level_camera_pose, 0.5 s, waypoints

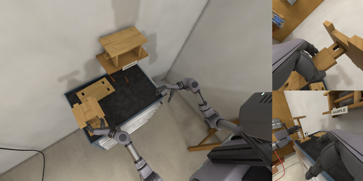R 301 865 403, -46 60 -65, -89 -26 38, 96, tips 15 -9 124, 26 102 125, 5 102 125, -16 102 122, -39 100 104. L -175 823 220, -53 3 85, 85 4 53, 55, tips 16 -16 124, 24 -87 128, 5 -86 125, -14 -86 122, -36 -84 109. Base. Camera 1001, 10 88 46, 99 -11 0
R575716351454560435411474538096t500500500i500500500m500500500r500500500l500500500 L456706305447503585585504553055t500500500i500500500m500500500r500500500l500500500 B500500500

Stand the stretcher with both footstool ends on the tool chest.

R575716351453560435412473539096t499501500 L457700306449503586586503551040t503452481i502517500m500527494r498508500
